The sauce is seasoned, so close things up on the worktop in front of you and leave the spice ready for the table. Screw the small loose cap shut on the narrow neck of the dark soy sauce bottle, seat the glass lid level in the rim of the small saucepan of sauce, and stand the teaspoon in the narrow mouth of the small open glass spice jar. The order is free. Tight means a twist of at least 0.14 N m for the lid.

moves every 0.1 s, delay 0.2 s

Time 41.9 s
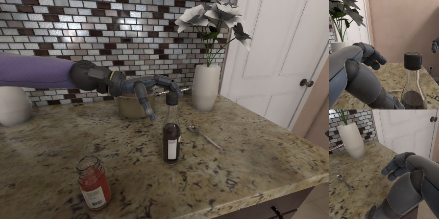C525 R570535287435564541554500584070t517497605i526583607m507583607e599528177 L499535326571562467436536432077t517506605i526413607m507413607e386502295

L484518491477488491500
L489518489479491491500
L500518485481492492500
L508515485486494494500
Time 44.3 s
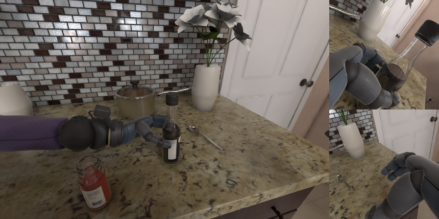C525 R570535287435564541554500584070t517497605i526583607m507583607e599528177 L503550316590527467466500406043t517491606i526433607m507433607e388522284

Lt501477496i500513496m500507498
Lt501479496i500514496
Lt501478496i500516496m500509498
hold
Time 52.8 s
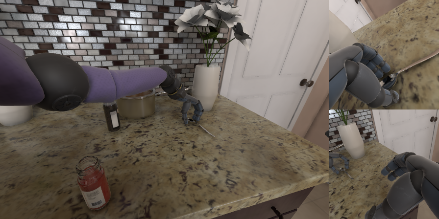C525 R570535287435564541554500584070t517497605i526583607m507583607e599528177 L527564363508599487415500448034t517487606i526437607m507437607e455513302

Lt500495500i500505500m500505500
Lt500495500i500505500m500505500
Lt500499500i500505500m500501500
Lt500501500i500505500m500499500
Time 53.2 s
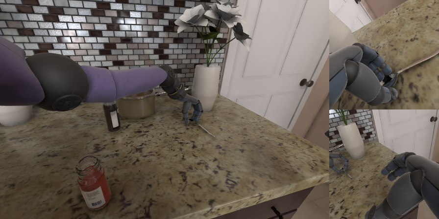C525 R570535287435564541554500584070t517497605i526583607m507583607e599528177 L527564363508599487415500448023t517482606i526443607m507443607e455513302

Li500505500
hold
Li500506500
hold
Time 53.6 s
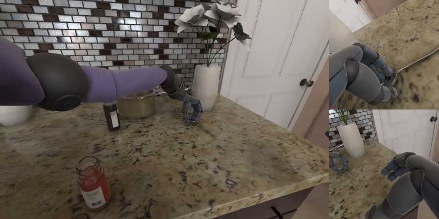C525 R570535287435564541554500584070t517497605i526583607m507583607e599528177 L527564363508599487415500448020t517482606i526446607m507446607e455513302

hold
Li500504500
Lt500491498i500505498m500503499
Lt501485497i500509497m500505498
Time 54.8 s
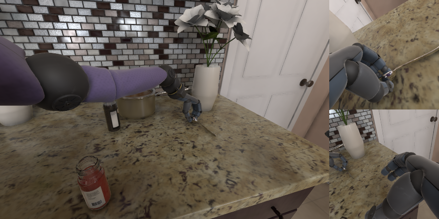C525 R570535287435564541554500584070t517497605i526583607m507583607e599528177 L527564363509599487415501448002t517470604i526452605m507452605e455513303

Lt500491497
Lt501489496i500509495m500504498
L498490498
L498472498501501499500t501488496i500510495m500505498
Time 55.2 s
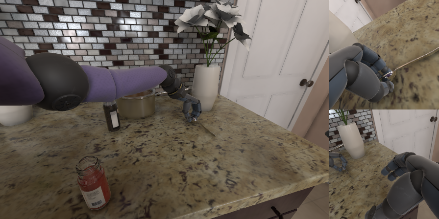C525 R570535287435564541554500584070t517497605i526583607m507583607e599528177 L527564363508599487415500448002t517470604i526453606m507453606e455512303

L498453497504504497500t500493499i500507497m500503499
L496444493509510495500
L488449485513517492500
L479460475514524490500t500492498m500504499
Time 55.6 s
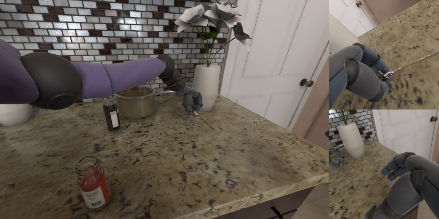C525 R570535287435564541554500584070t517497605i526583607m507583607e599528177 L526551362510599491412504452002t517470605i526453606m507453606e447512305

L472469467515528489500t501489496i500509496m500505498
L468474462516529488500t501488495i500510495e451512493
L467476460517529487500
L466477459518529487500t501487496i500511495m500506498
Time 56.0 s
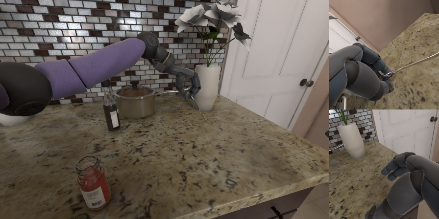C525 R570535287435564541554500584070t517497605i526583607m507583607e599528177 L518535352524597507404524488001t517470605i526453606m507453606e427518303

L466479459519528487500t501487496
L466479459520527486500
L466479459521525485500
L466480459521524485500
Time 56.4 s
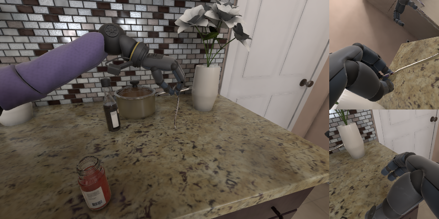C525 R570535287435564541554500584070t517497605i526583607m507583607e599528177 L504525335547587518415539536001t517470605i526454606m507454606e408522296

L465481459522524484500
L465481459523523483500
L465481458523521482500
L465482457523520481500
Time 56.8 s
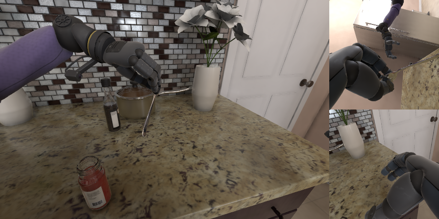C525 R570535287435564541554500584070t517497605i526583607m507583607e599528177 L488516315575563521448535578001t517470605i526454606m507454606e393525286

L464483455524518480500
L463485454524516479500
L466492458522514481500
L474504469516511485500
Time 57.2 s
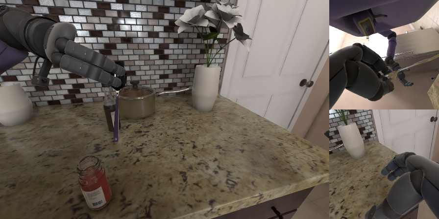C525 R570535287435564541554500584070t517497605i526583607m507583607e599528177 L475508299592536517475518595001t517470605i526454606m507454606e386532269

L484510481510507490500
L493507492
hold
L500499500500500500500
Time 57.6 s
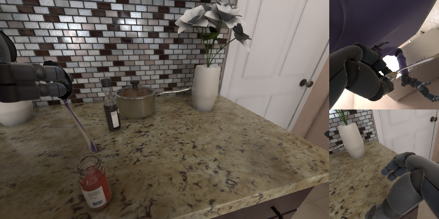C525 R570535287435564541554500584070t517497605i526583607m507583607e599528177 L466509287598515509491500600001t517470605i526454606m507454606e387538257

hold
hold
hold
L500499499
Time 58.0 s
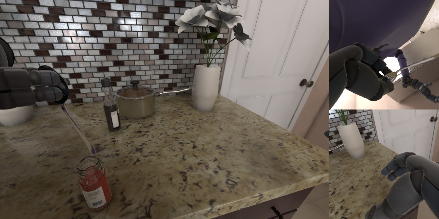C525 R570535287435564541554500584070t517497605i526583607m507583607e599528177 L466510288598515509491500600001t517470605i526454606m507454606e387538257

L501499499
hold
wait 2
L499500502498499504500
L498501504495498507500
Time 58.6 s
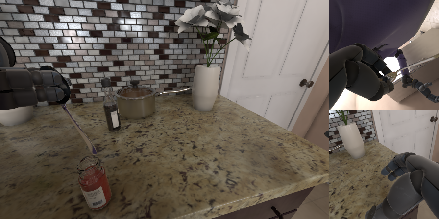C525 R570535287435564541554500584070t517497605i526583607m507583607e599528177 L466510288598515509491500600001t517470605i526454606m507454606e387538257

L498501505494497509500
L499502505494497509500
L499503503
L499505500
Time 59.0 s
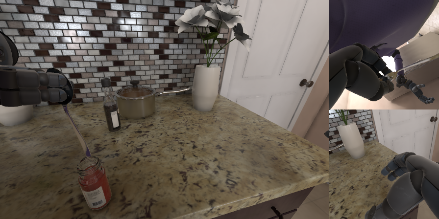C525 R570535287435564541554500584070t517497605i526583607m507583607e599528177 L466511290595528511487507599001t517470605i526454606m507454606e384534260

L500508499
L500510499500500500500
L500513499
L500516498
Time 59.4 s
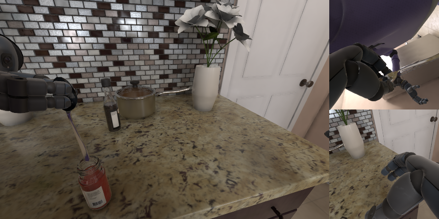C525 R570535287435564541554500584070t517497605i526583607m507583607e599528177 L466515291595529511486508599001t517470605i526454606m507454606e384535259

L500520499
L500522499
L500523499500500501500
L500523499e500503492
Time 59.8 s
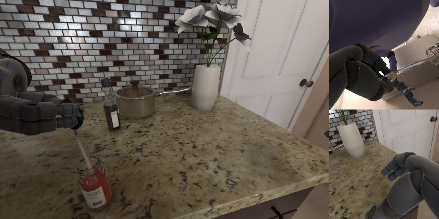C525 R570535287435564541554500584070t517497605i526583607m507583607e599528177 L466523291595529511486508599001t517470605i526454606m507454606e386538254

L499522499e500502493
L499519499
L500515499
L500512499
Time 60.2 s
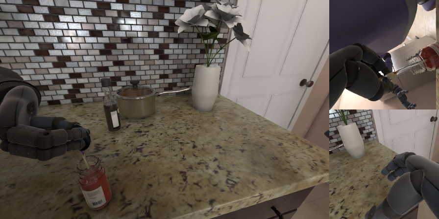C525 R570535287435564541554500584070t517497605i526583607m507583607e599528177 L466533291595529511486508599001t517470605i526454606m507454606e386539251

L500508499
L500505499
hold
L499500499
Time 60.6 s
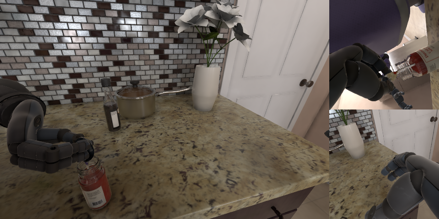C525 R570535287435564541554500584070t517497605i526583607m507583607e599528177 L466537291595529511486508599001t517470605i526454606m507454606e387540249

Lt500492497i500508496m500504498
hold
hold
hold
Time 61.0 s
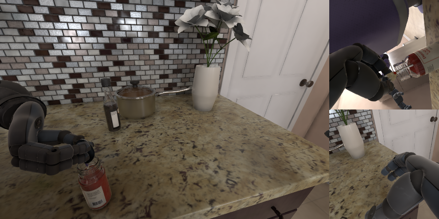C525 R570535287435564541554500584070t517497605i526583607m507583607e599528177 L466538291595529511486508599001t517471605i526454606m507454606e387540249

hold
hold
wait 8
Lt500495499i500504498m500502499
Lt500499500i500501500m500501500
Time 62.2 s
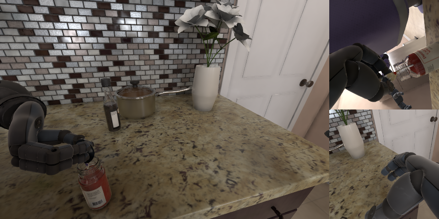C525 R570535287435564541554500584070t517497605i526583607m507583607e599528177 L466538291595529511486508599001t517471605i526454606m507454606e387540249

Lt500502500i500498500m500498500
Lt500504500i500496500m500496500
Lt500509500i500487500m500490500
Lt500521500i500476500m500477500
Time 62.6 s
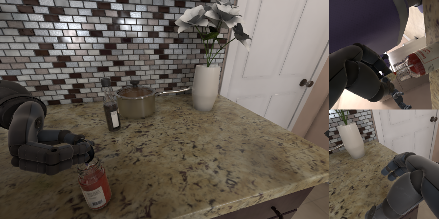C525 R570535287435564541554500584070t517497605i526583607m507583607e599528177 L466538291595529511486508599006t517473605i526452606m507452606e387540249

Lt500528501i500471501m500471501
Lt500521500i500476499
Li500486499m500486499
hold
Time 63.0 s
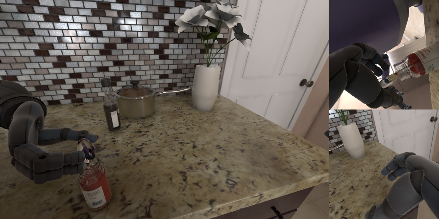C525 R570535287435564541554500584070t517497605i526583607m507583607e599528177 L466538291595529511486508599060t517499607i526423607m507423607e387540249

L499492499
L498479499
L497465499503502501500
L497453499508506503500
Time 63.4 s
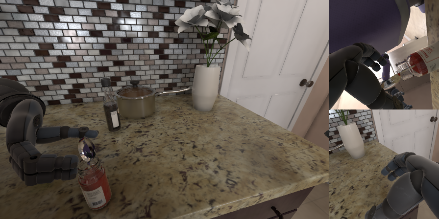C525 R570535287435564541554500584070t517497605i526583607m507583607e599528177 L465534291595529511486508599070t517502606i526417606m507417606e386539250

L497446500514509505500
L498445501519512507500e491468555
L499452501520512507500e493464552
L500463501517509504500e497469539
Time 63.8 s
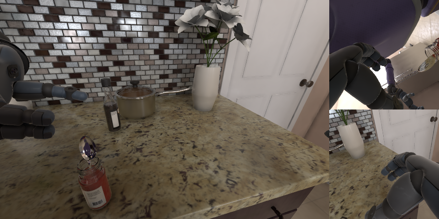C525 R570535287435564541554500584070t517497605i526583607m507583607e599528177 L464513291594535505499488599070t517502606i526417606m507417606e383530267

L500477500512505502500
L500489499
L500496498501501500500
hold
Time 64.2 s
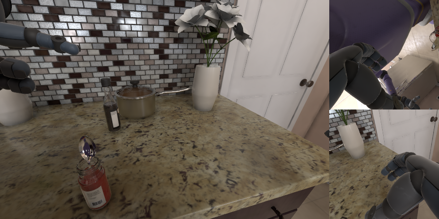C525 R570535287435564541554500584070t517497605i526583607m507583607e599528177 L464502292592539504508470595070t517502606i526417606m507417606e382520279

hold
hold
hold
hold
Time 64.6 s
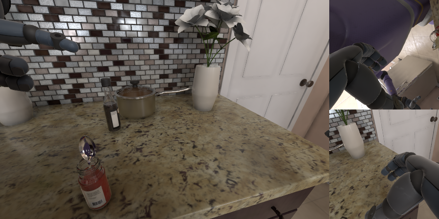C525 R570535287435564541554500584070t517497605i526583607m507583607e599528177 L464502291592539503509471595070t517502606i526417606m507417606e382520279

hold
hold
hold
hold
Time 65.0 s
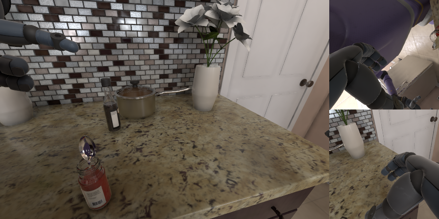C525 R570535287435564541554500584070t517497605i526583607m507583607e599528177 L464502291592538503509471595070t517502606i526417606m507417606e382520279

hold
hold
hold
hold
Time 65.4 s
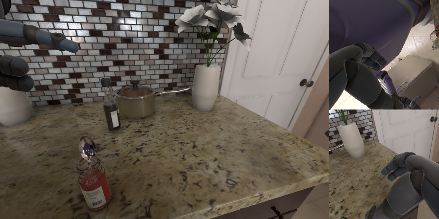C525 R570535287435564541554500584070t517497605i526583607m507583607e599528177 L464502291592538503509471595070t517502606i526417606m507417606e382520279

hold
hold
hold
hold
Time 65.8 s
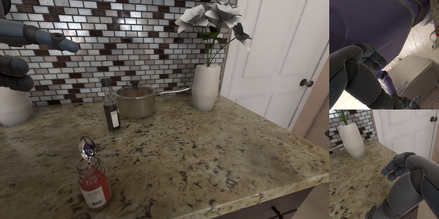C525 R570535287435564541554500584070t517497605i526583607m507583607e599528177 L464502291592538503509471595070t517502606i526417606m507417606e382520279

hold
hold
hold
hold
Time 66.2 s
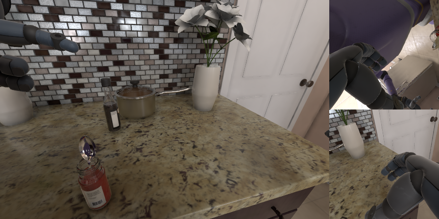C525 R570535287435564541554500584070t517497605i526583607m507583607e599528177 L464502291592538503509471595070t517502606i526417606m507417606e382520279

done
